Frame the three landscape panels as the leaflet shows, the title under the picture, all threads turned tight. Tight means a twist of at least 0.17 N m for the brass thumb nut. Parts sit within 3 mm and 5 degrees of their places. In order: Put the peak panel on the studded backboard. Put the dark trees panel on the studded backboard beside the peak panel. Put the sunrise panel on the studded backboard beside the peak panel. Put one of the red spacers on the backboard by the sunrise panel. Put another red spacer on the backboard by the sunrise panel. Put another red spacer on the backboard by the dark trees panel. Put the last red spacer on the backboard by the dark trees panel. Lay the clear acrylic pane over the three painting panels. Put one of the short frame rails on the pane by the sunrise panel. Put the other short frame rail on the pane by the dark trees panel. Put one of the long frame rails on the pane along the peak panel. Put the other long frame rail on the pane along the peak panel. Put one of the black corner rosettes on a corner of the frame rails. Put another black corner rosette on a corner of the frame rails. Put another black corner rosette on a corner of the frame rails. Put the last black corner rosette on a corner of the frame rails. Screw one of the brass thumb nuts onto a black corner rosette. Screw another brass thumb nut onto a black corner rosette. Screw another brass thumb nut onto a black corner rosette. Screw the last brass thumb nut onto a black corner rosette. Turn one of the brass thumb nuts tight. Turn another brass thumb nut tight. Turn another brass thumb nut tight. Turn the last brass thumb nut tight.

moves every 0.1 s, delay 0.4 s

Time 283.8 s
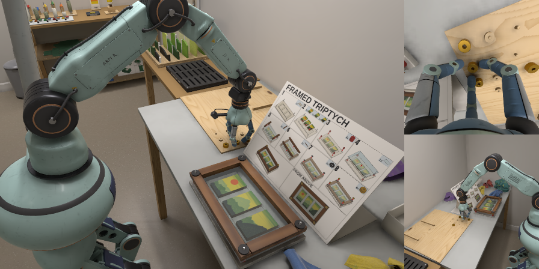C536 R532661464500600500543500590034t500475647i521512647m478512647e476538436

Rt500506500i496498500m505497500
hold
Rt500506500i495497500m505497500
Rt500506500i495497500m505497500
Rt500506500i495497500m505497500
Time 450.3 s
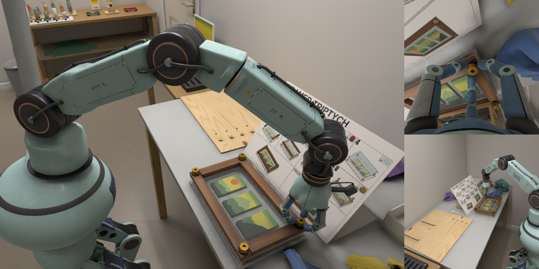C536 R563649363500600500455500411027t500479646i519511647m482511646e488549384

R499500500501444500500
R499500499500445500500
R499500499500445500500
R500500499500446500500
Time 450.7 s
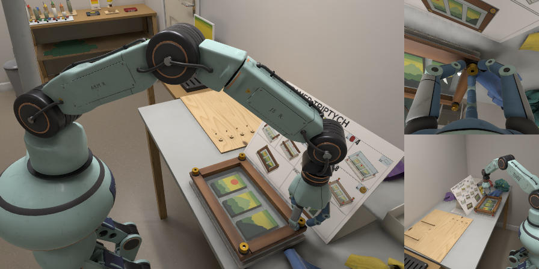C536 R563649363500600500535500406028t500478646i519511647m481511647e488548384

R500500499500445500500
R500500499500445500500
R500500499500446500500
R501500499500445500500
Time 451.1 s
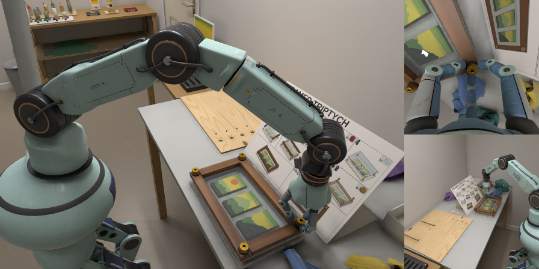C536 R562649363500600500593500464028t500478646i519511647m481511647e488548384

R501500500500444500500
R501500500500444500500
R501500500500444500500
R501500500500445500500
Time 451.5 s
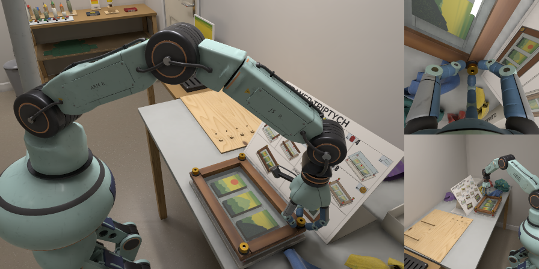C536 R562649362500600500590500544028t500478646i519511647m481511647e488548384

R501500500500445500500
R500500500500446500500
R500500500500445500500
R501500501500445500500
